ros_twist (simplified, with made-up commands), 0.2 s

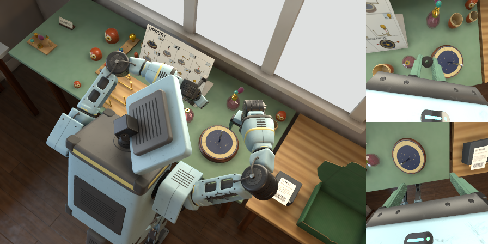R 447 -340 301, -1 0 -100, 0 -100 0, 110. L 529 -93 239, 42 -18 -89, -38 -92 0, 24. Base. Camera -265 -442 1635, 41 23 -88, 53 -85 2

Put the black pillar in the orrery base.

right_twist: {linear: {x: 0.000, y: 0.000, z: 0.000}, angular: {x: 0.00, y: 0.00, z: 0.00}}
right_gripper: {position: 0.110}
left_twist: {linear: {x: 0.000, y: 0.000, z: 0.000}, angular: {x: 0.00, y: 0.00, z: 0.00}}
left_gripper: {position: 0.000}
cmd_vel: {linear: {x: -0.030, y: -0.126}, angular: {z: -0.04}}
